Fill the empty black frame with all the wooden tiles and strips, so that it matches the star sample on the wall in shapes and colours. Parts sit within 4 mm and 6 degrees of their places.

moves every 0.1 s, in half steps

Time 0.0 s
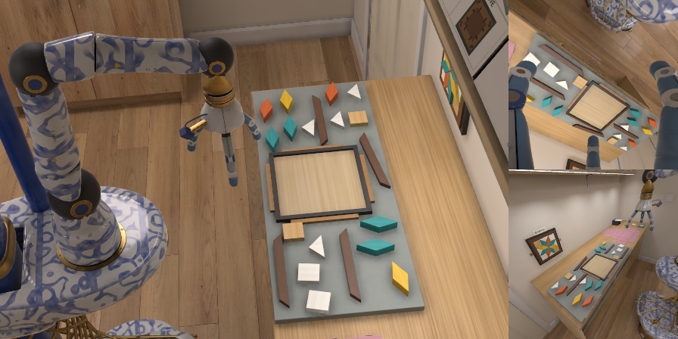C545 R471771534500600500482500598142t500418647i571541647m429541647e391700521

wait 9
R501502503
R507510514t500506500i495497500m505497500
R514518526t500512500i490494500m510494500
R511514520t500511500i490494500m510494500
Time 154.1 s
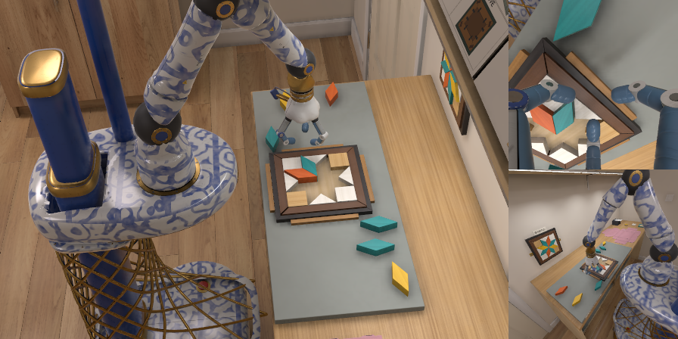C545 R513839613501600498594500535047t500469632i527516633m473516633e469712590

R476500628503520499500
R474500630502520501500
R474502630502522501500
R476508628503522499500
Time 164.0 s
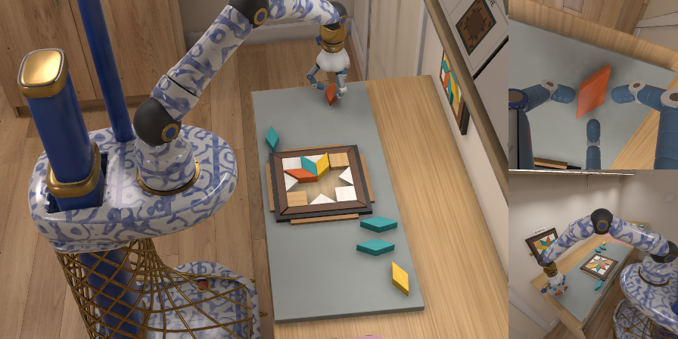C545 R537844670500600499599500484047t500469632i527516632m473516633e483742624

R500510500
R499514502
R500512500
hold
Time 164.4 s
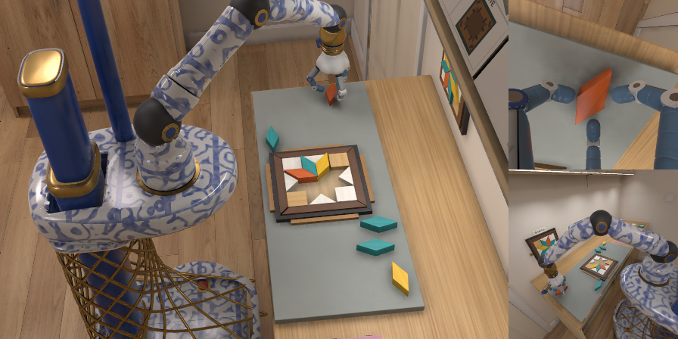C545 R537847670500600499599500484047t500469632i527516632m473516633e483743625

hold
R498500499
hold
R500500500t500502500i498499500m502498500
Rt500504500i496498500m504497500
R500502500
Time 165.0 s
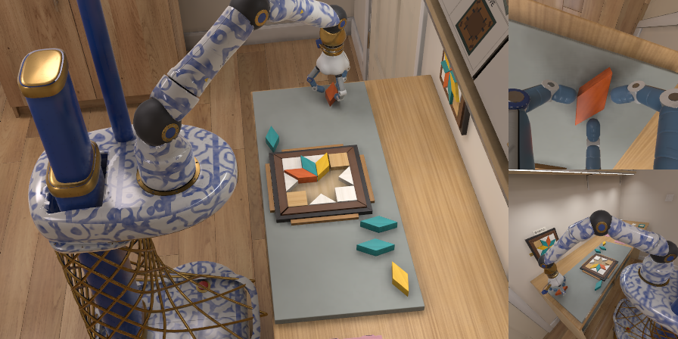C545 R537847670500600499599500484043t500470632i526515632m474515633e483743625

Rt500503500i496498500m504498500
Rt500505500i496498500m504498500
Rt500505500i496498500m504498500
Rt500501499i499499499m501499499
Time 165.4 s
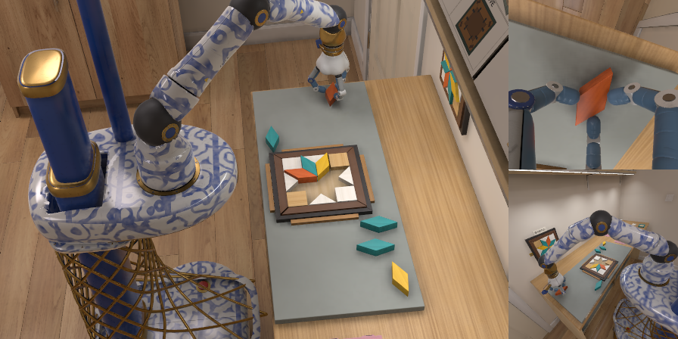C545 R537847670500600499599500484037t500474633i523514633m477514634e483743625

Rt500502498i496497497m504497497
Ri495496497m505496497
R500498500t500504498
R500490500
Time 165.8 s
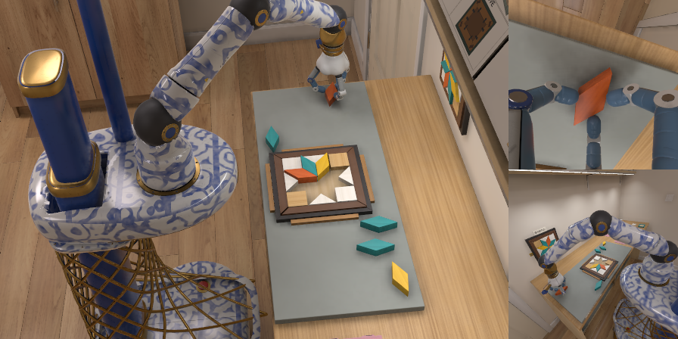C545 R537847670500600499599500484035t500473633i521513632m479513632e483743625

R499480497i497496498
R499466487501494498500
R499454470500488500500
R498450443500476500500
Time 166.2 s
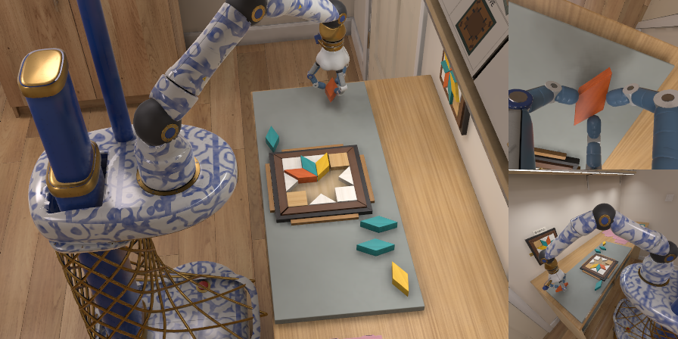C545 R537839666501600500599499490035t500473633i521513632m479513632e482738622

R496456420500464500500
R497466398500454500500m502496498e498442424
R497478384499448502500
R497490377499446502500
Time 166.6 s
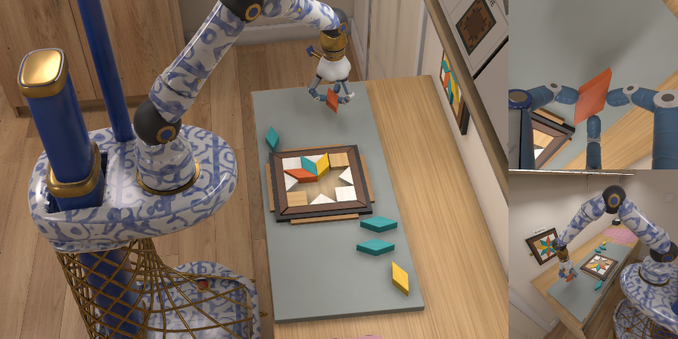C545 R536833644501600500597499523035t500472633i521513632m479513632e481726607

R495498376499444502500
R494500377499444502500
R495500376497444501500i498496499
R496500378497446501500
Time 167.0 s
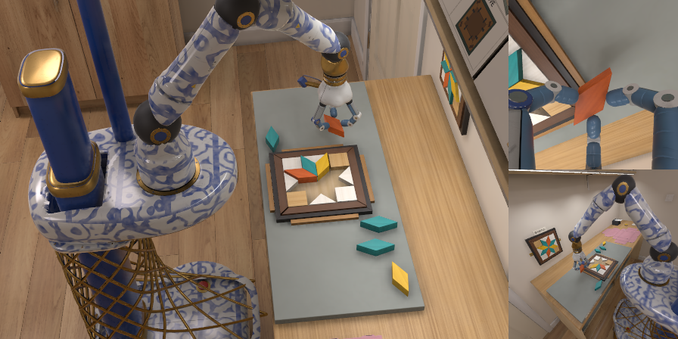C545 R535833618501600500580499560035t500472633i521513632m479513632e479719591

R496500378499446502500
R496502381499446502500
R496504381499444502500
R495512393499450502500
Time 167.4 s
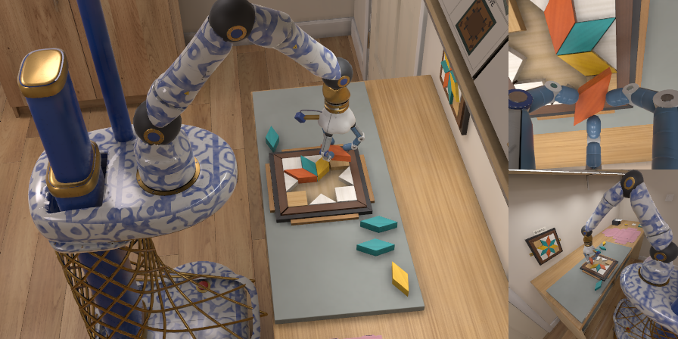C545 R533834593500600500551500586035t500472633i521513633m479513632e477716576

R496518406498458499500i499496498m501496499
R497520433498468499500
R499516458499480502500
R498508482499492502500
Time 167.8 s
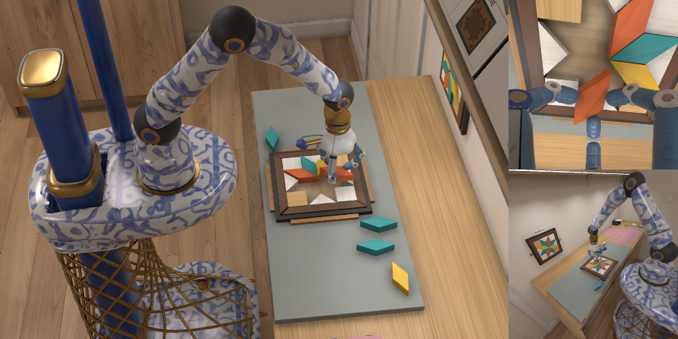C545 R533838581500600500533500594035t500472633i521513632m479513632e478717568

R499502494
hold
hold
hold
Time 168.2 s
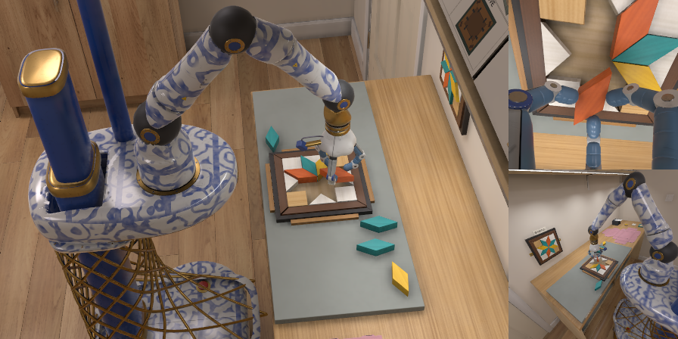C545 R533838581500600500532500595035t500472633i521513632m479513632e478717567

R499504502497496501500
R498508503494494501500
R498508503
R499506502
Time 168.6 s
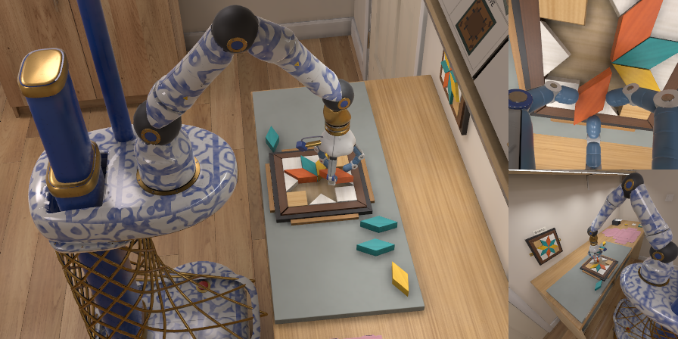C545 R532840581499600497530503595035t500472633i521513632m479513632e479717569

R498506499
R500506500
R500506500
R499506502
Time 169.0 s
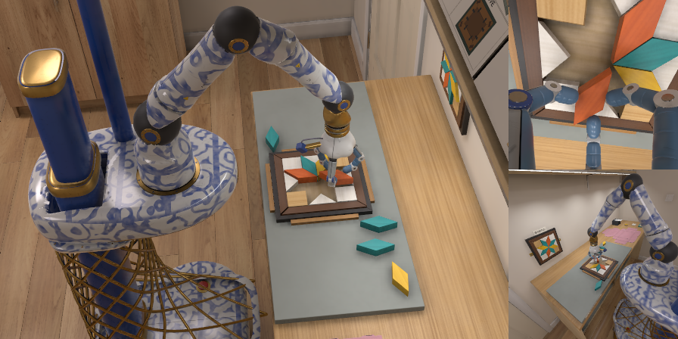C545 R532841581499600497530503595035t500472633i521513632m479513632e479718569

R497506501
R497506501
R499508502
R499508502
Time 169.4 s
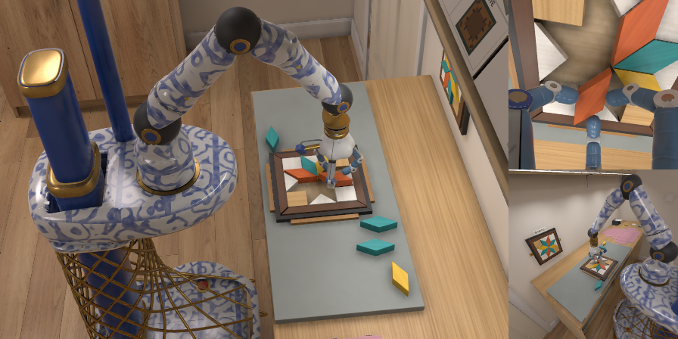C545 R532843581499600497530503595035t500472633i521513632m479513632e480719569

R500508500
R501508498
R503508499
R503508499
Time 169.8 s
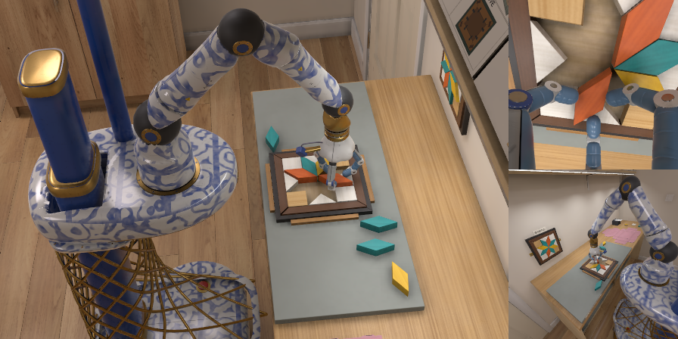C545 R532844581499600497530503595035t500472633i521513632m479513632e481720569

R501508498
R501508498
hold
hold
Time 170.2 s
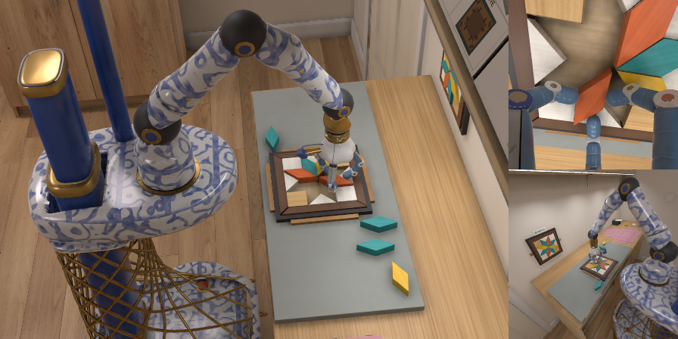C545 R532846581499600497530503595035t500472633i521513632m479513632e482721569

hold
Rt500503499i500498500m500498500
Rt500500499i499500500m501500500
Rt500499500i501501500m499501500
R500498500t500498500i502501500m498501500
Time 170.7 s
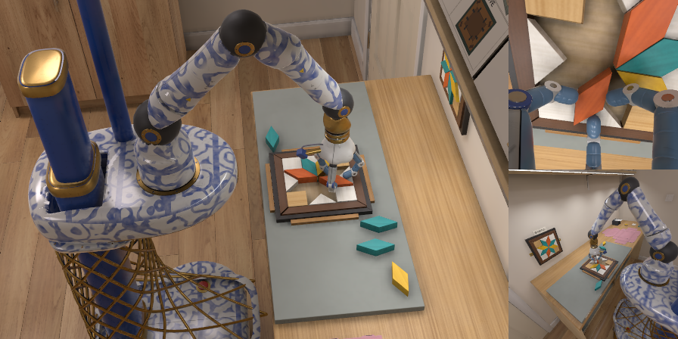C545 R532846581499600497530503595036t500472633i521513632m479513633e482721569

R500490500t500497500i503502500m497502500
R501480498t500496500i505502500m495503500
R507474490500498500500t500498500
R517474475502496501500i503501500m497501500
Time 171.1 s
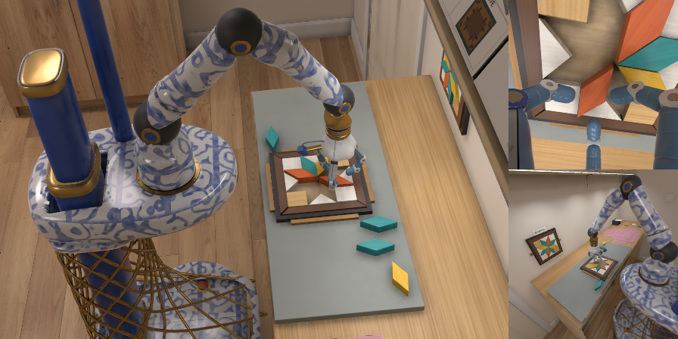C545 R533842580499600497529503596045t500468633i526515632m474516633e481719568

R534482450502492501500
R549494427502488501500m499500500
R563500407501484498500
R569506395501482498500
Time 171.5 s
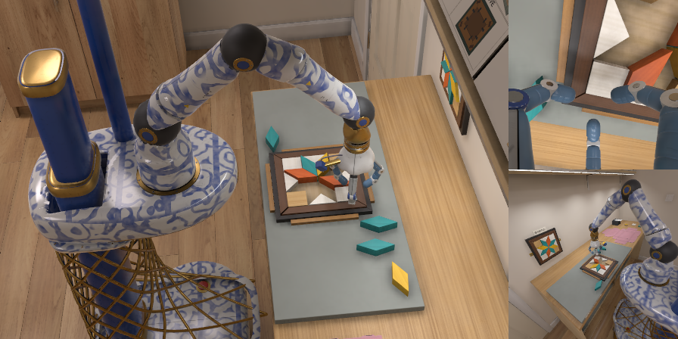C545 R544840563499600499520502598046t500468633i527516632m473516633e483723560

R567512398501482498500
R556518415501484498500
R542518439501488498500
R526514462
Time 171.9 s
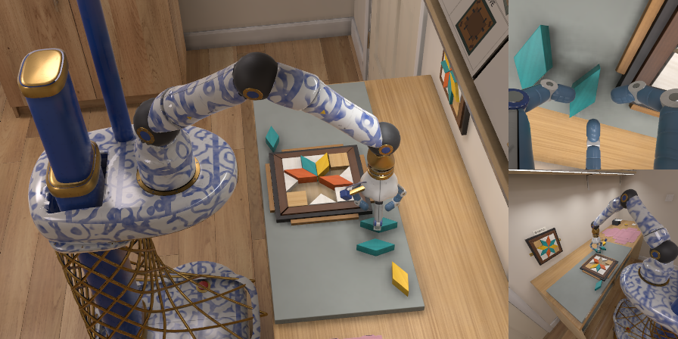C545 R554844547499600500510500600047t500468633i527516632m473516633e489733549

R511508483499498497500
R503502495
hold
hold
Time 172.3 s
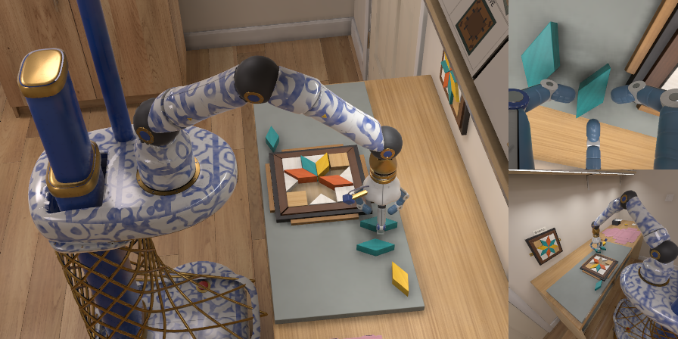C545 R555844546500600500509500600047t500468633i527516632m473516633e489734548

R500506500
R500512500
R500516500
R500514500
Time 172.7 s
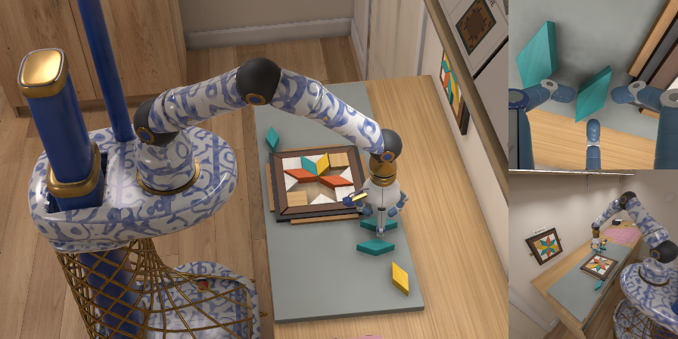C545 R555846546500600500509500600047t500468633i527516632m473516633e490735548

hold
hold
hold
Rt500504500i496497500m504497500
hold
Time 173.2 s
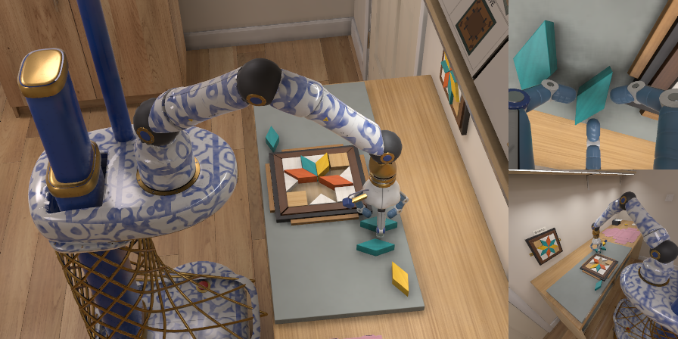C545 R555847546500600500509500600043t500470633i525515633m474515633e490736548

Ri496497500m504497500
Rt500506500i496498500m505498500
Ri496498500m505498500
Rt500500499i500500499m502499500
R500502500t500502498i497497498m503497498
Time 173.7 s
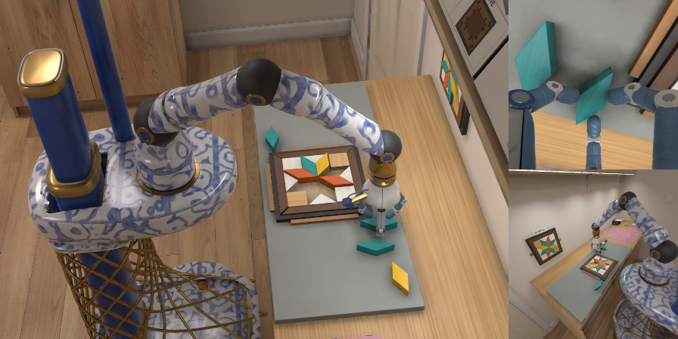C545 R555847546500600500509500600036t500473634i523514633m478513634e490736548

Rt500503497i495496496m504496496
R500496500
R500486500i495496498
R497472505500498500500i497496498m503497498
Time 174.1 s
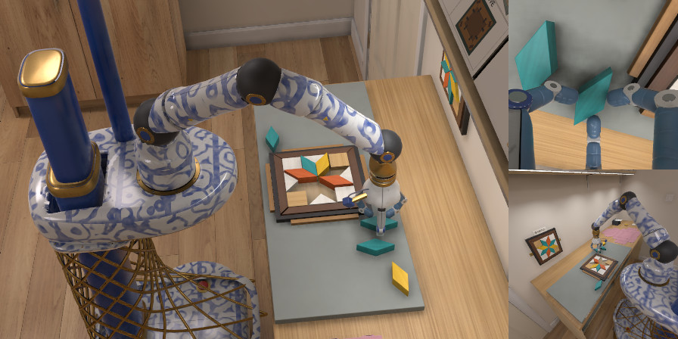C545 R555846546500600500509500600035t500472633i521513632m480513632e490735548

R490458515500494500500m502497499
R481452535500488500500
R468456558500480500500
R456468579499472502500
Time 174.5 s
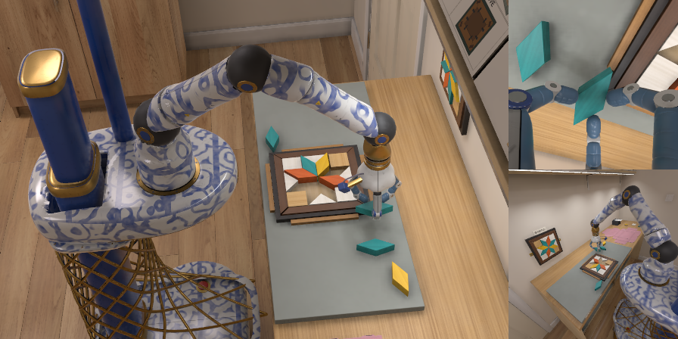C545 R552838553501600500501500600035t500472633i521513632m480512632e485728551

R448482595501466503500
R445494603502462501500
R442500606502462501500
R445504598499464502500
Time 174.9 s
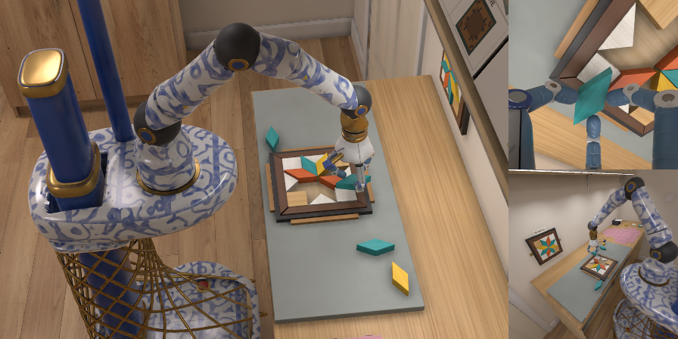C545 R540835574500600500475501597035t500472633i521513632m480512632e480720559

R452510586499468502500
R460514570502474501500
R476512546502484501500i498495499m501497499
R486508524502492501500
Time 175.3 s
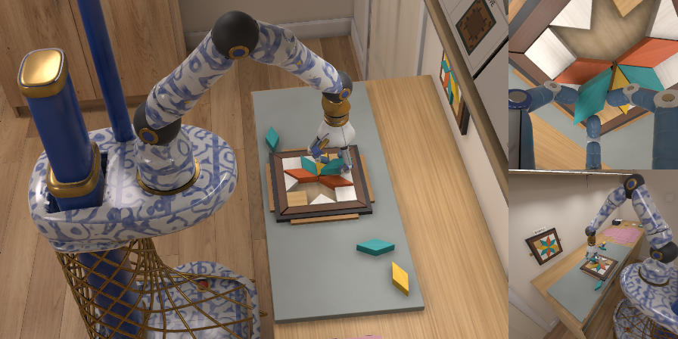C545 R532838589500600499457501590035t500472633i521513632m480512632e479718565

R493504510502496501500
hold
hold
hold
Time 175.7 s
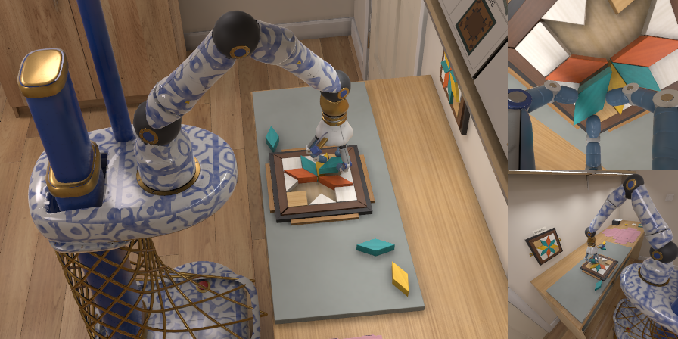C545 R531838590500600500456500590035t500472633i521513633m480512632e479718565

R502502501497500501500
R501504503493496503500
R499508504492496502500
R499508502
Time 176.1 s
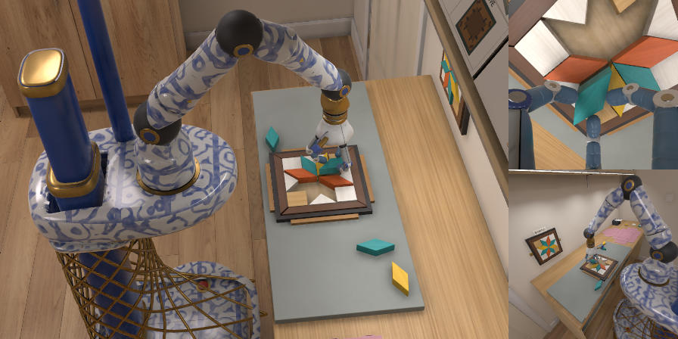C545 R531840590499600496454503589035t500472633i521513633m480512632e481719567

R500506500
R500506500
R500506500
R498506499
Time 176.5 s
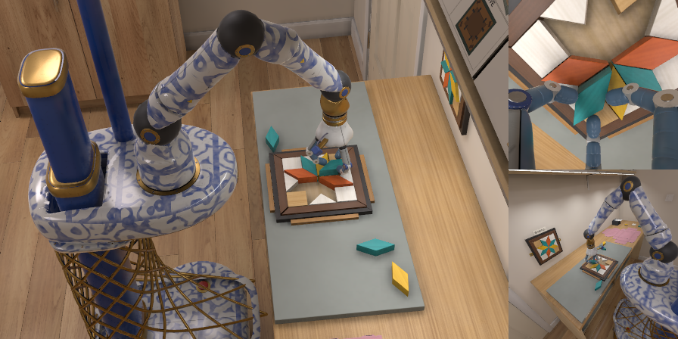C545 R531841590499600495454504589035t500472633i521513633m480512632e481720568

R497506498
R497506498
R498506499
R498508499
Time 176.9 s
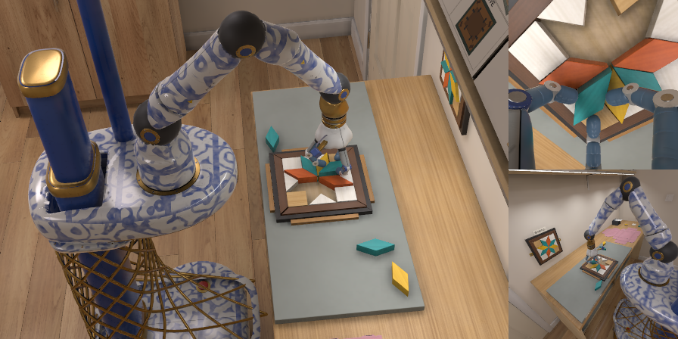C545 R531842590499600496454503589035t500472633i521513633m480512632e482720568

R500510500
R500508500
R502508501
R502508501
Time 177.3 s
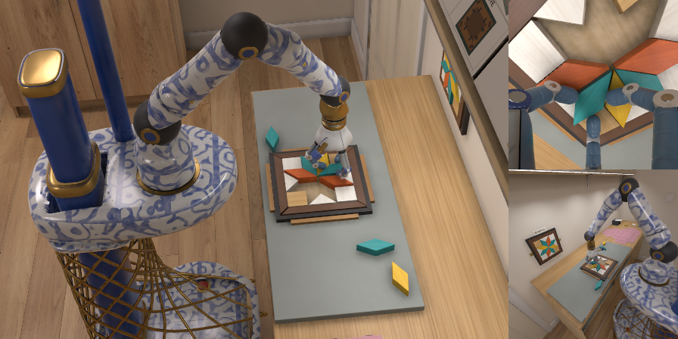C545 R531844590499600495454504589035t500472633i521513633m480512632e483721568

R502506501
hold
hold
Rt500504498i499497498m500498499
Rt500501500i500499500m500499500
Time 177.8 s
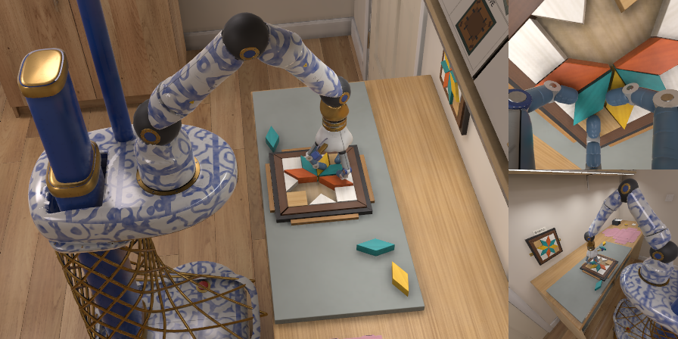C545 R531845590499600495454504589035t500472633i521513633m480512632e484722568

Rt500499500i501500500m499500500
R500496500t500498500i501501500m499501500
R500488500t500497500i502501500m498501500
R501480498t500496500i505503500m494504500
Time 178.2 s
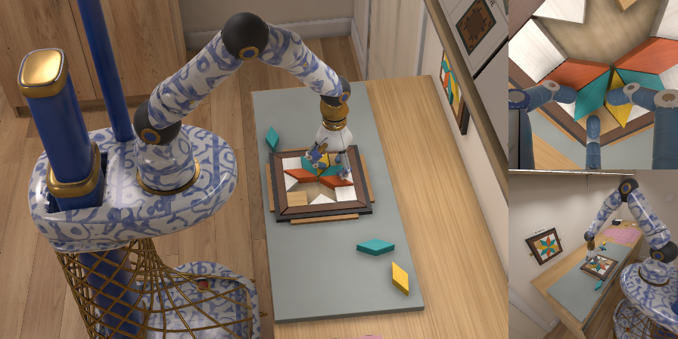C545 R531844590499600495454504589038t500470633i522513633m479513632e483721568

R505476486500502500500t500498499
R510474471500506500500i504502500
R517482446501514498500t500501500
R526492423501520498500
